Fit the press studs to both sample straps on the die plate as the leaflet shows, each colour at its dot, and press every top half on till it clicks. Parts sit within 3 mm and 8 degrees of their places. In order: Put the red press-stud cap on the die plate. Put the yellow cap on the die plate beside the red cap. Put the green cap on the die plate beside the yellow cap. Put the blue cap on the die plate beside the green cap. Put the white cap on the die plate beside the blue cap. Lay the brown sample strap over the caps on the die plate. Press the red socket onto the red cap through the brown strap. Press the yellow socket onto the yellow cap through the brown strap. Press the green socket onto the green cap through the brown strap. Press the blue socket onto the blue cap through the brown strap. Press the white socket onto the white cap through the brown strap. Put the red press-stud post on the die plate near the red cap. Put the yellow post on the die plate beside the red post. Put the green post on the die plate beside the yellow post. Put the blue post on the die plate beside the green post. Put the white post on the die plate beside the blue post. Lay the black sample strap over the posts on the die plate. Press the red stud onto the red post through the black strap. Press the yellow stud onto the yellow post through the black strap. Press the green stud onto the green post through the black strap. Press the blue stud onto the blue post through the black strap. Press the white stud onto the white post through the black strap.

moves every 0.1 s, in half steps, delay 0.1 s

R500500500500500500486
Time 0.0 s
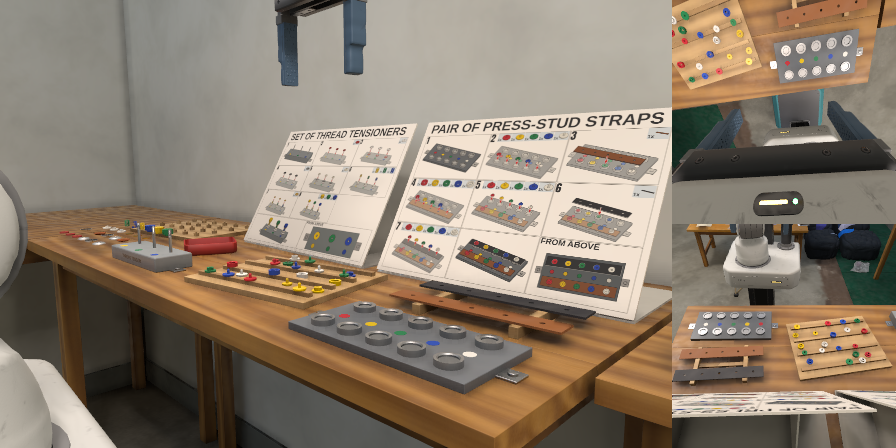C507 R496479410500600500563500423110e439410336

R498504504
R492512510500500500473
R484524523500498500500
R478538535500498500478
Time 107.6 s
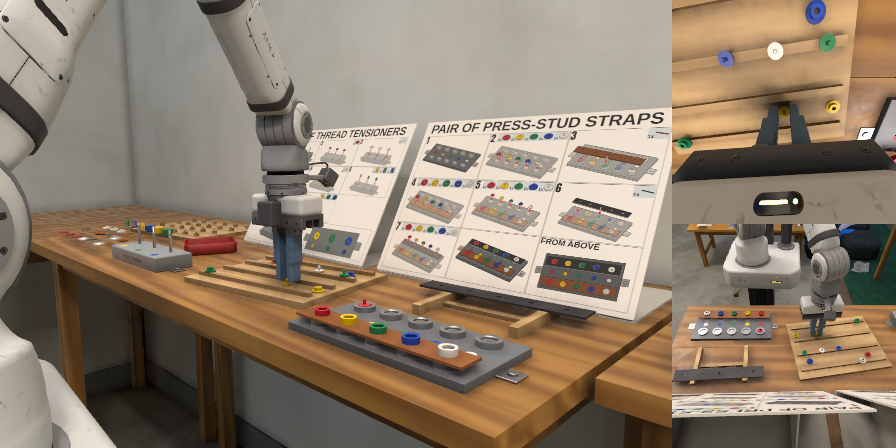C507 R481549451500600499574500433014e455429385

hold
hold
R500498500500500500486
hold
hold
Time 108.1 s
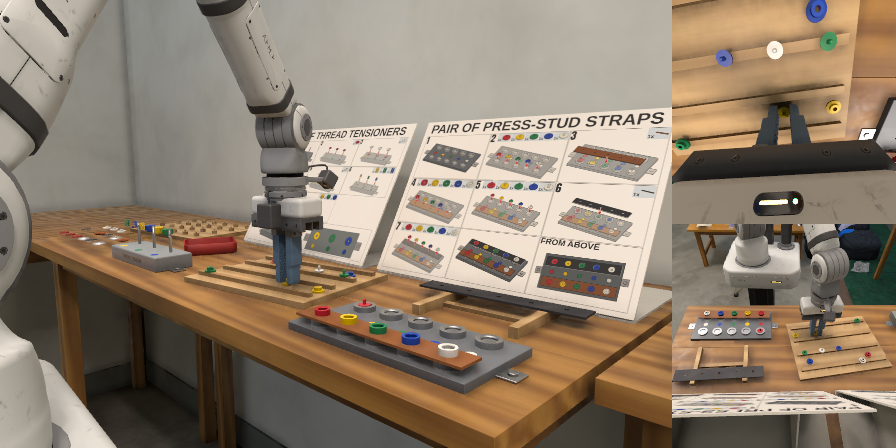C507 R481549450500600499574500433013e456429385

hold
hold
R500500500
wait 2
R500490500
R502478499
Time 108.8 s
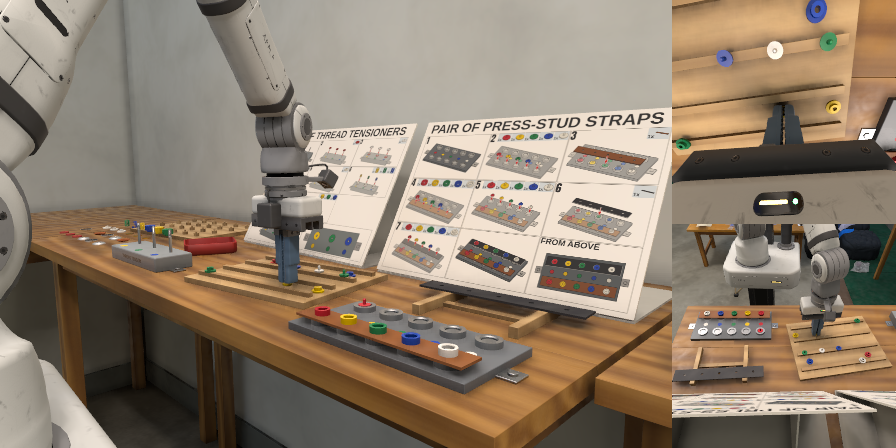C507 R481549450500600499574500433003e456429385

R508460490500502500500
R517450479
R535450456500504500500
R551458437500504500500
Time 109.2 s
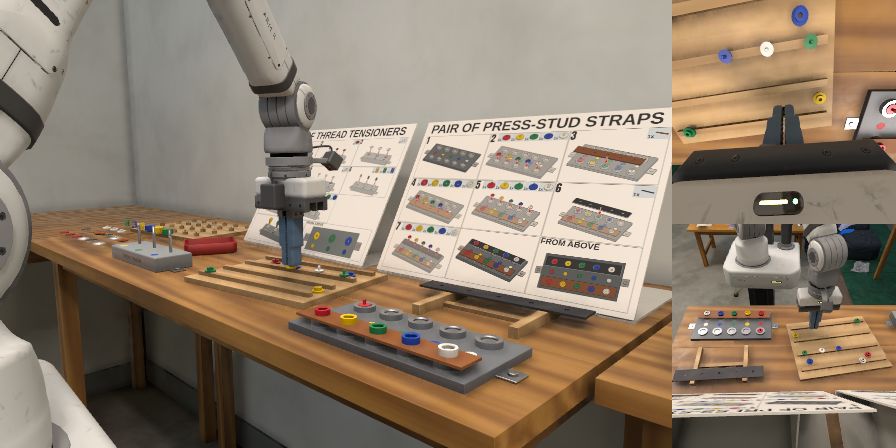C507 R483541448500600499573500432003e455426380

R560470426500504500500
R563482422
R565492422499504498500
R565500422
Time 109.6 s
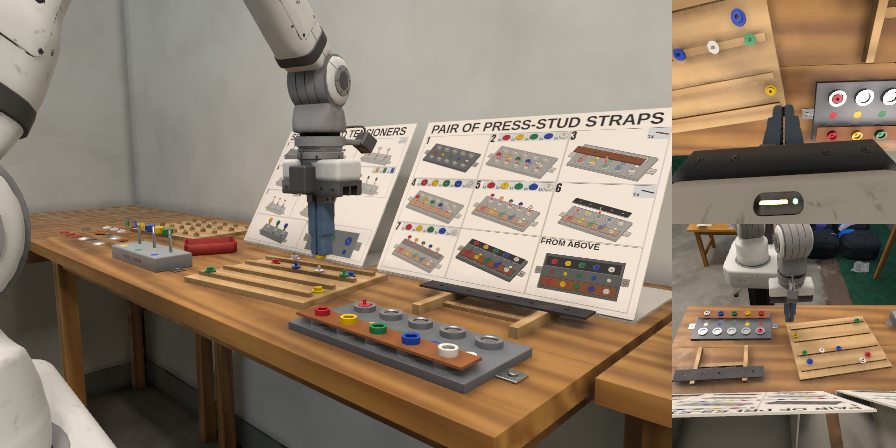C507 R496535432499600500571500430003e457421369

R565506422500504500500
R563510422500504500500
R557512431499504498500
R544516445499504498500
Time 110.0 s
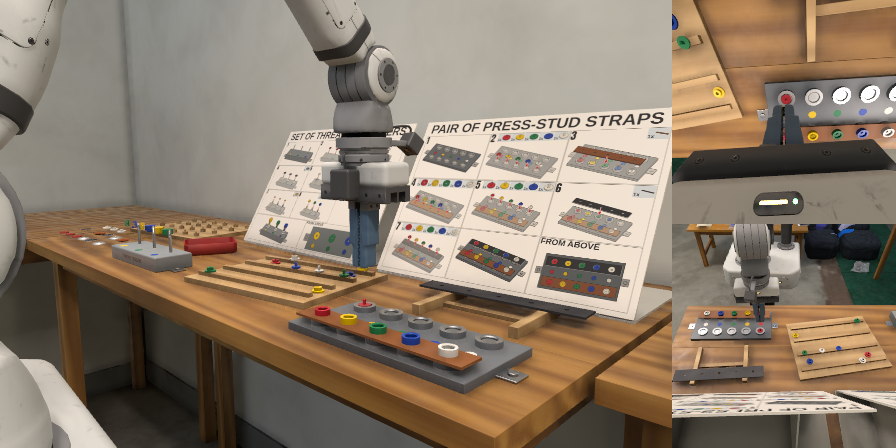C507 R510536416499600500569501428003e462419362

R531516464
R518516477498502501500
R509510489
hold
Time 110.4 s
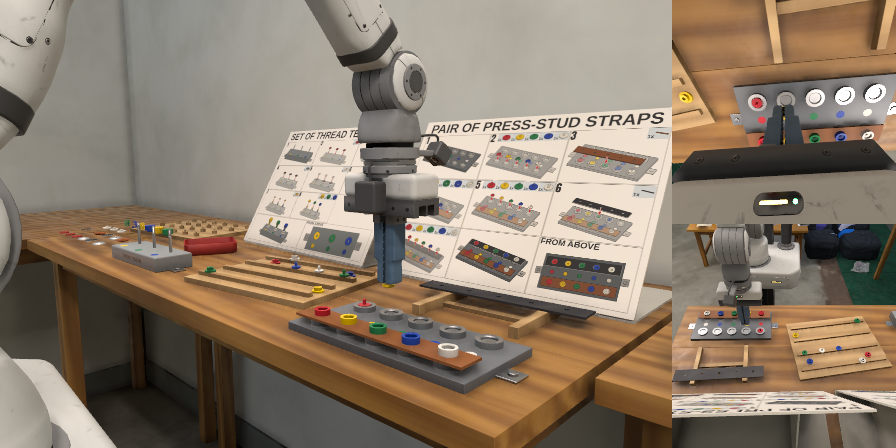C507 R516540409499600500568500427003e465419360

hold
hold
R500512500
R501526502
R501532502
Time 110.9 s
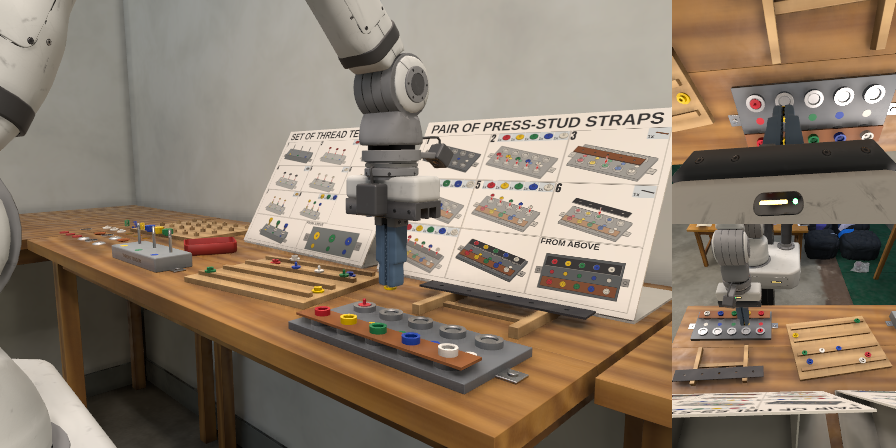C507 R516541408499600499568500427003e466420360

R500528500
R499522498
R502516499
hold
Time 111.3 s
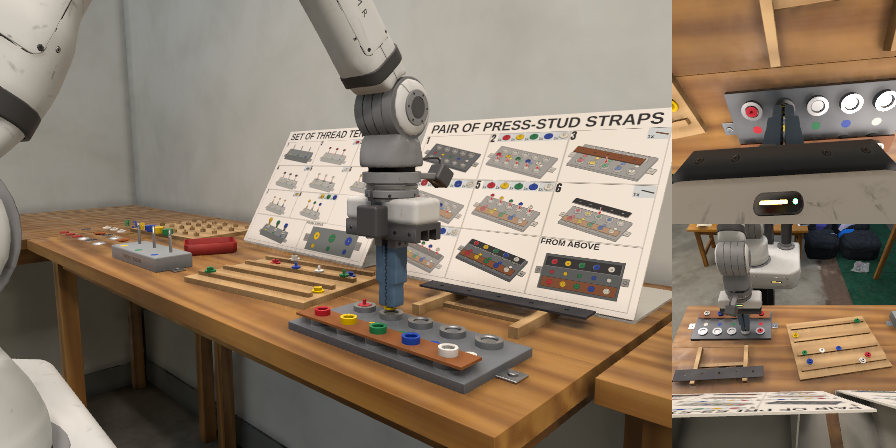C507 R516547408499600499568500427003e469422363

R500504500
hold
hold
R500500500500500500511
hold
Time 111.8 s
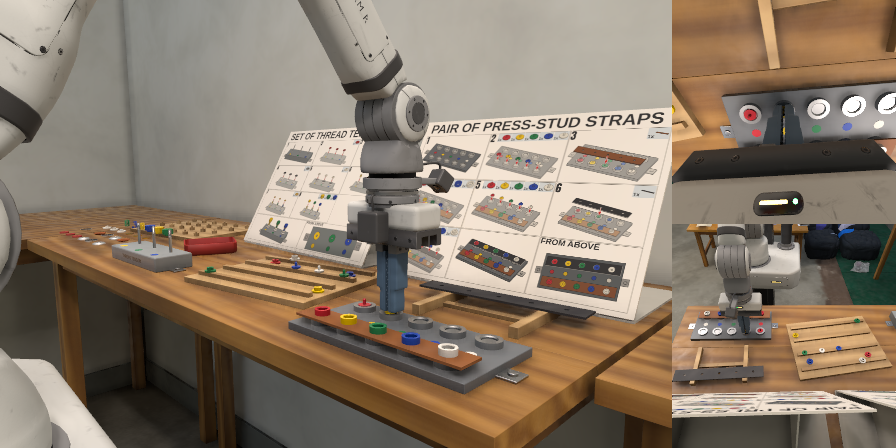C507 R516548409499600499568500426003e470422364

hold
hold
R500498500
R500488500
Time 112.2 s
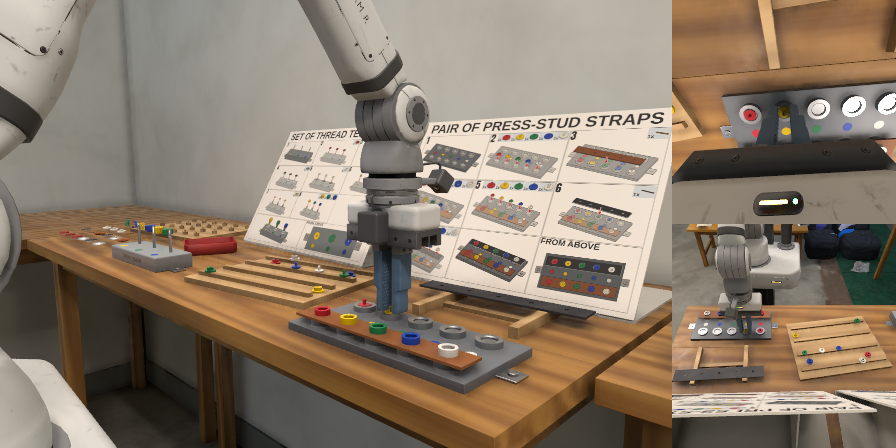C507 R516548409499600499568500426014e470422364

R498476501
R495458513
R491446533
R483448563
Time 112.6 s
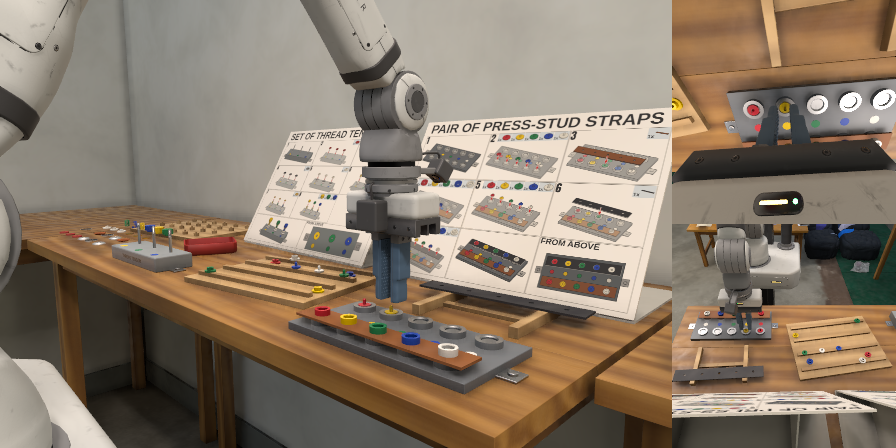C507 R516543410499600499568500426014e467421362

R475460590
R473476607
R472490610
R472500610
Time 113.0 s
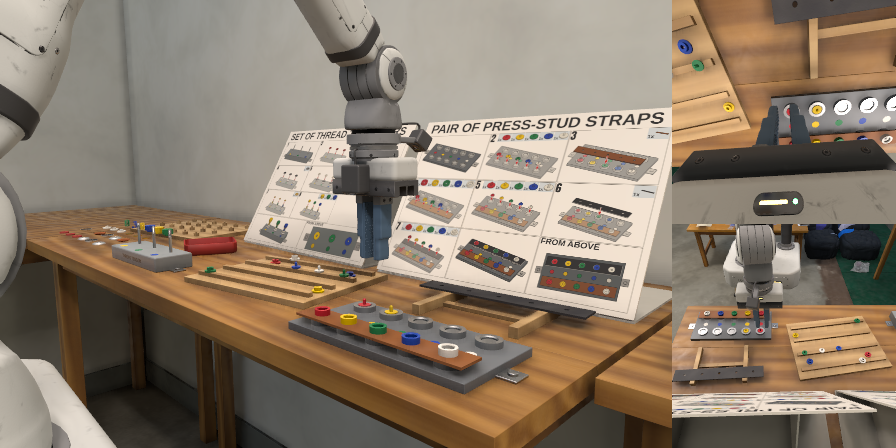C507 R511535427499600499568500427014e464422367

R471508608
R474514596
R479518578
R486518554
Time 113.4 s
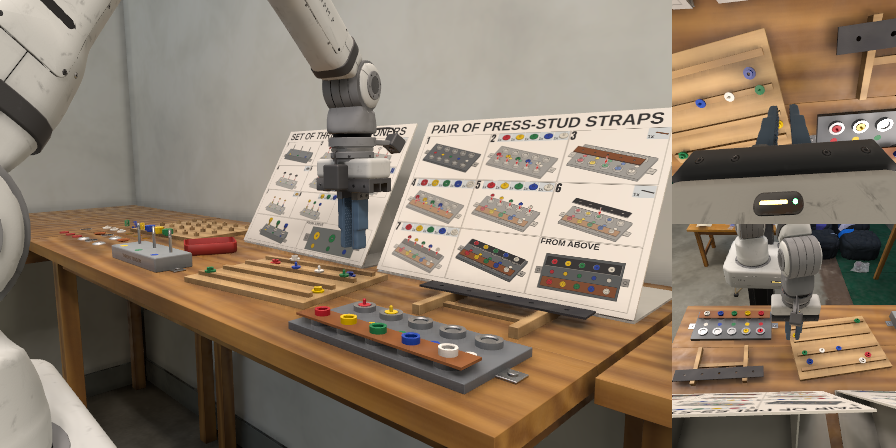C507 R505536449499600499568499426014e465429381

R491518533
R496510515502500499500
R500504503
hold
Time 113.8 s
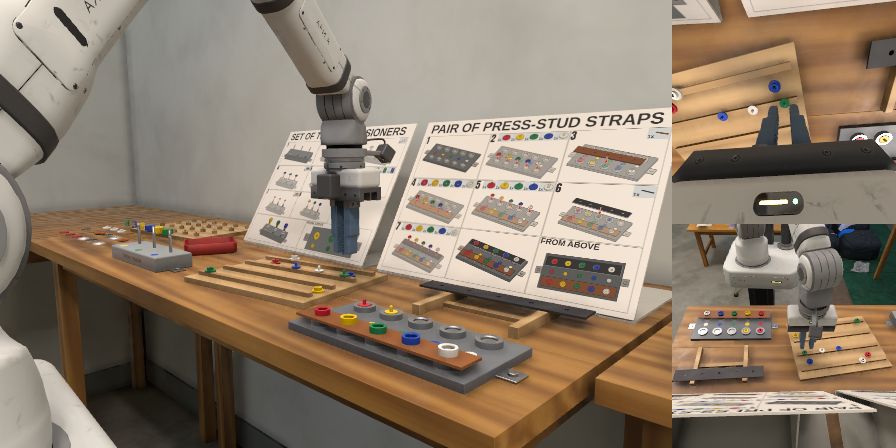C507 R503539457500600499568500426014e465433387

hold
R500512500
R502526499
R502532499
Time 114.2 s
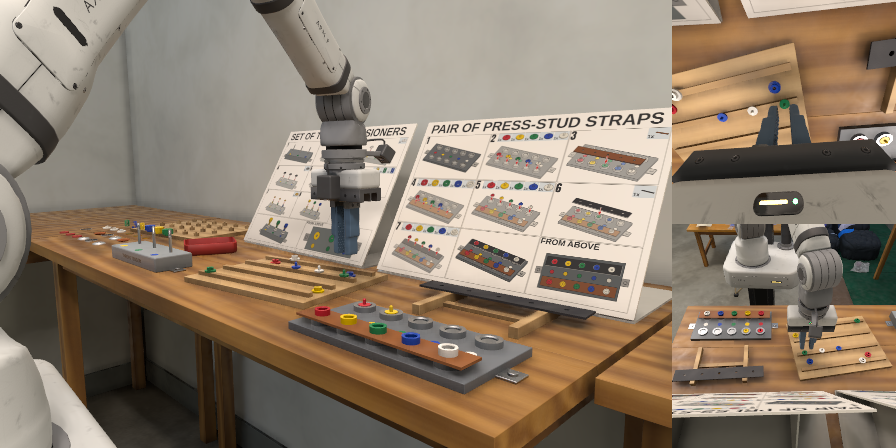C507 R503540457500600500568500426014e465434387

R502526499
R499520498
R500516500
R500510500
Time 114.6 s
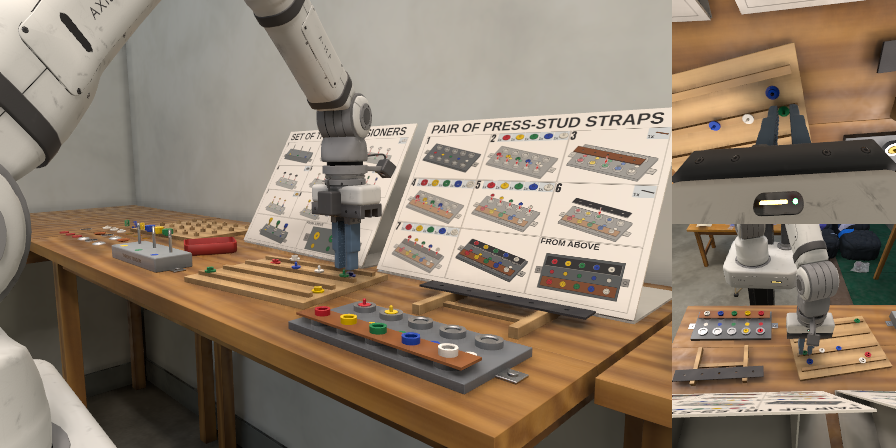C507 R504546457500600499568500426014e466436389

hold
hold
R500500500500500500486
hold
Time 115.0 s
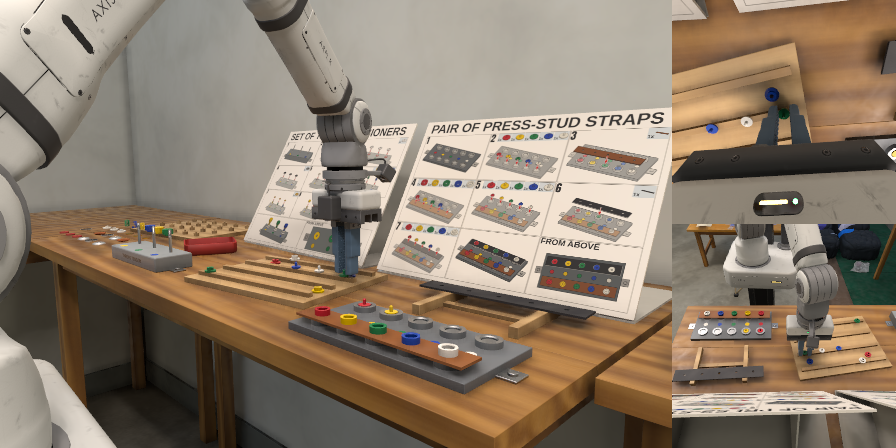C507 R504547457500600499568500426014e467436389

hold
hold
hold
hold
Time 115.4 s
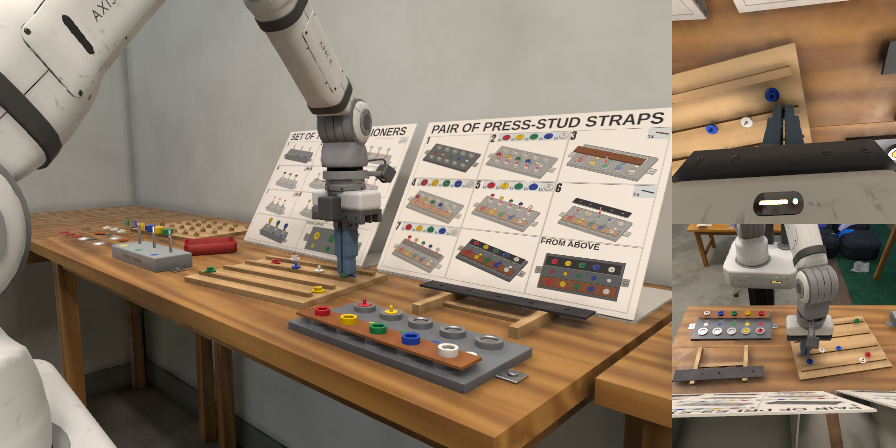C507 R504548457500600499568500426003e467436389

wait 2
R500488500
R500474497
R504458485
R510450469
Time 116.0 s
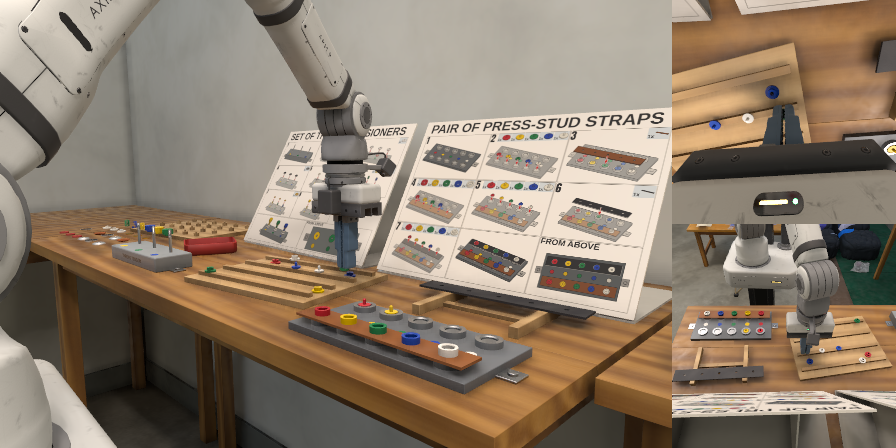C507 R504544456500600499568500426003e466435388

R522452441
R531462415
R535476400
R536488399
